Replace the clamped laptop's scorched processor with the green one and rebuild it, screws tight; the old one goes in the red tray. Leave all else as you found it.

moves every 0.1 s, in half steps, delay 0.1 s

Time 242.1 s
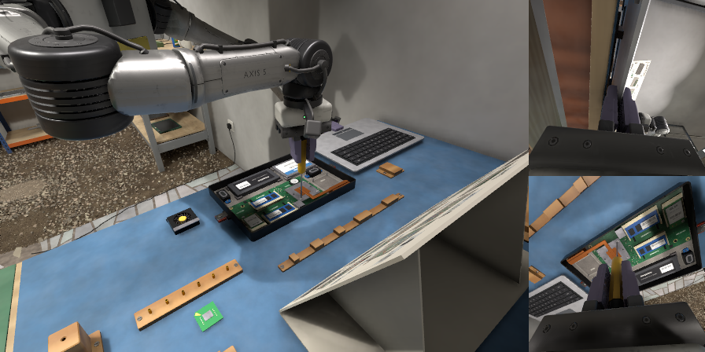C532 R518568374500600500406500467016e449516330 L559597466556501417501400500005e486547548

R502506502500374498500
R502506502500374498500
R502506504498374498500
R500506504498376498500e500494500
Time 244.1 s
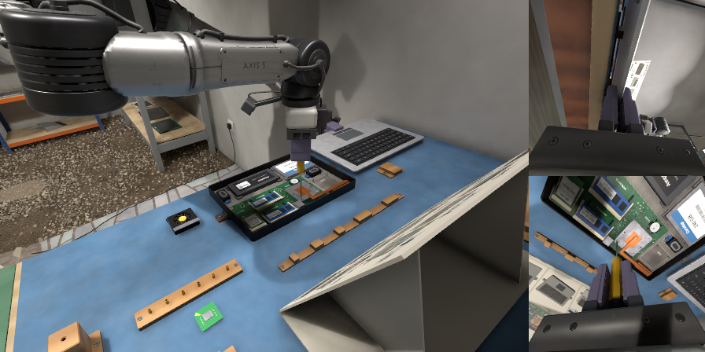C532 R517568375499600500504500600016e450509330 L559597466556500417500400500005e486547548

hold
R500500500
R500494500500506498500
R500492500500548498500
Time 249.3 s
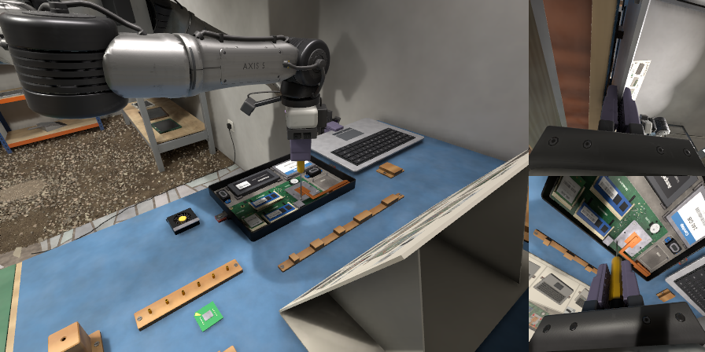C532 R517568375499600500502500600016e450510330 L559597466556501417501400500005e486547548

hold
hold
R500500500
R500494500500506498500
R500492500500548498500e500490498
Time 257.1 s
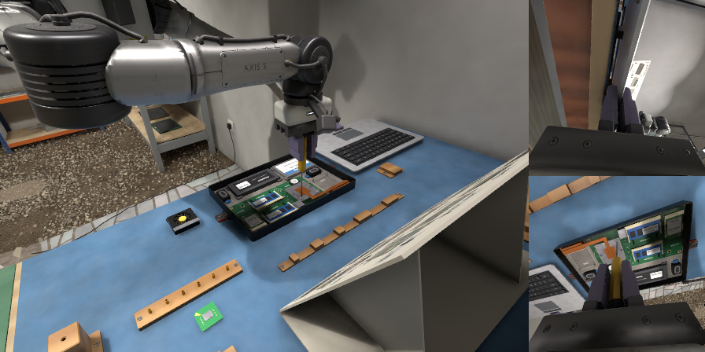C532 R518567374500600500405500467016e450513330 L559597466556501417501400500005e486547548

R498506500500572500500
R500512500500520500500
R502510500500456500500
R504506500500406500500e502494502
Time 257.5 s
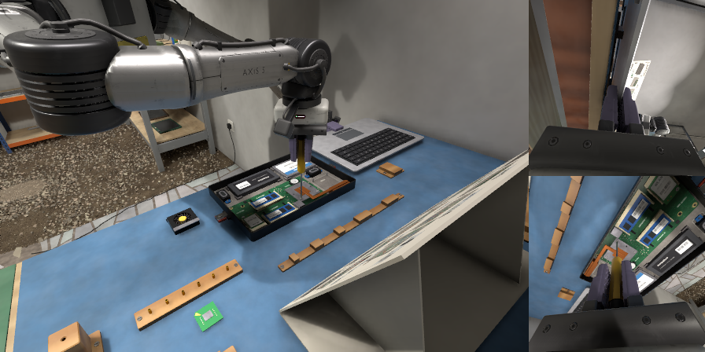C532 R517568374500600500402500520016e449514330 L559597466556501417501400500005e486547548

R504506502500380498500
R502506502500376498500
R502506502498374498500e500496500
R502506504498374498500
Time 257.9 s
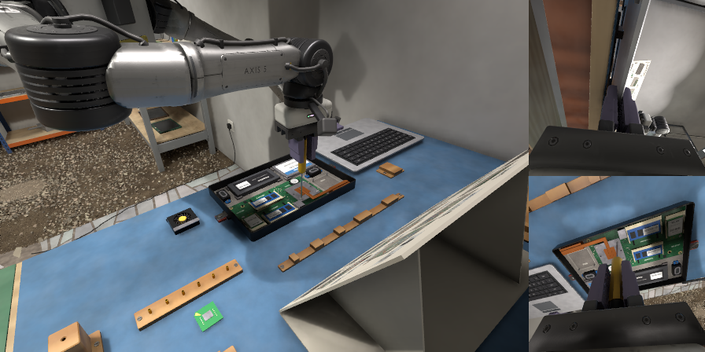C532 R518568374500600500415500447016e450513330 L559597466556501417501400500005e486547548

R502506504500376500500
R500506502500376500500e504492502
R500506502500374498500
R498506502500374498500
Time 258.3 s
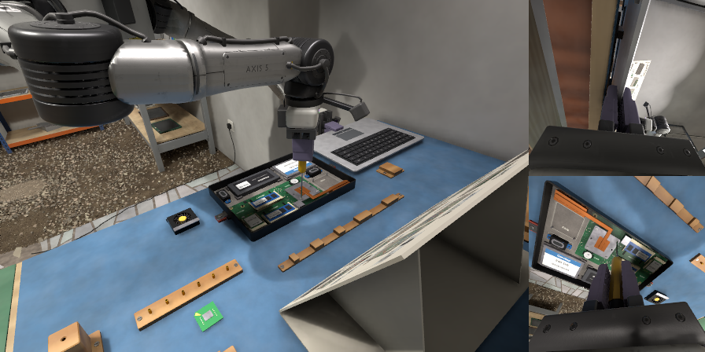C532 R518568375500600500500500400016e450511331 L559597466556500417500400500005e486547549

R498506502498376498500
R498506502498384500500e502496502
R500506502498424500500
R500506500
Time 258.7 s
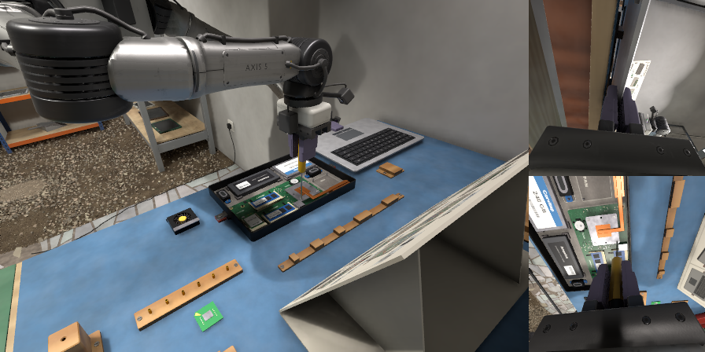C532 R518568375500600500569500427016e451511331 L559597466556501417501400500005e486547548

R500506500500492498500
hold
hold
R500498500
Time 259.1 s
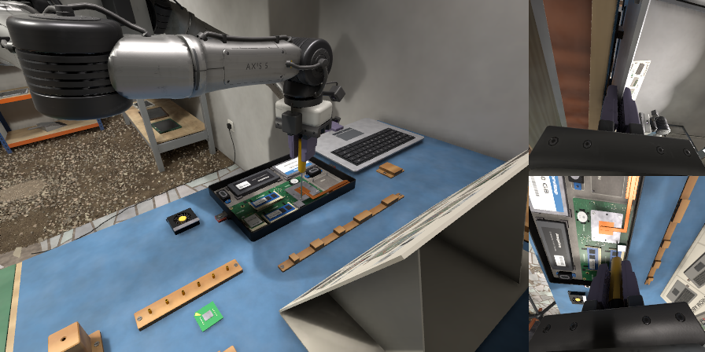C532 R518568376500600500578500437016e451511331 L559597466556501417501400500005e486547548

R502490502500508498500
R505488510500548500500
R507492520500590500500
R507498526500612500500e511500513
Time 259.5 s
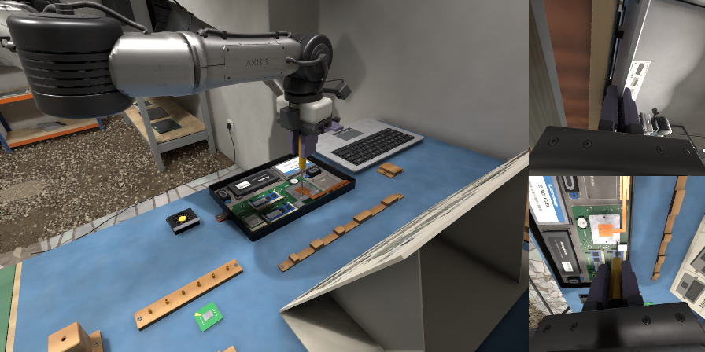C532 R519566377500600500561500421016e451510331 L559597466556501417501400500005e486547548

R505500526500616500500e515496515
R505500524500616500500
R505502524502616500500
R505500524502618500500
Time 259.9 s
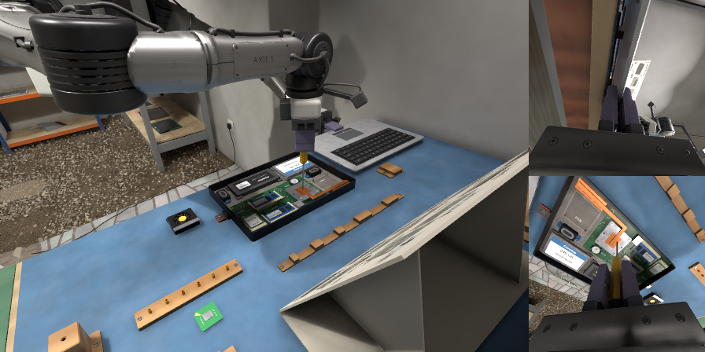C532 R520566382500600499483499402016e454511334 L559597466556501417501400500005e486547549

R503502524502618500500e511504513
R503502526500618500500
R503502526500618500500
R501502526500616500500
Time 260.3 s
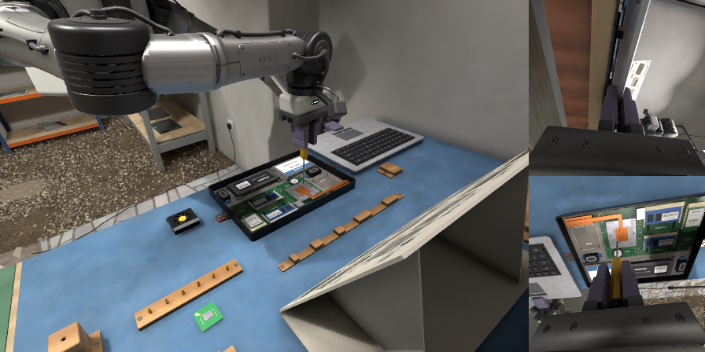C532 R521567387500600500414500449016e456512337 L559597466556501417501400500005e486547549

R501502524502608500500e509508514
R501502516500570500500e504502508
R500500504500528500500e504496504
R500500500
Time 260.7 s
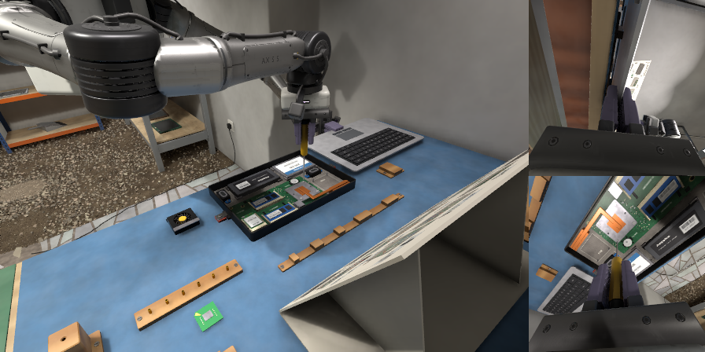C532 R521567392500600500400500509016e458514340 L559597466556501417501400500005e486547548

hold
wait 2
R500502500
R500510500
R500516500500492500500
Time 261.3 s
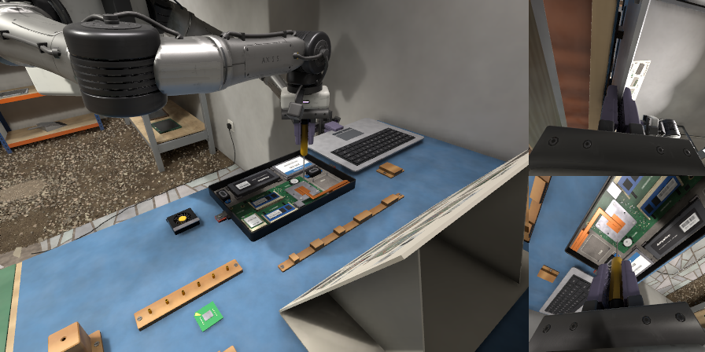C532 R521567391500600500400500509016e458513340 L559597466556501417501400500005e486547548

R502512500500452500500
R504508500500406500500
R502508502500382498500e502496502
R502508504498376498500e502492502
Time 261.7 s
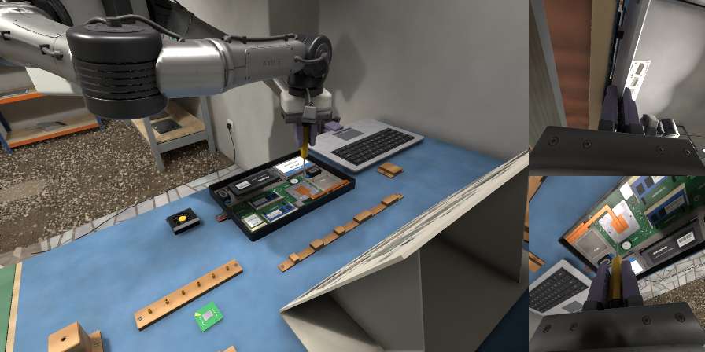C532 R521569391499600500406499466016e458514340 L559597466556501417501400500005e486547548

R502508504498376498500e504492504
R500508504500376498500
R500508502500376498500
R500508502500374500500
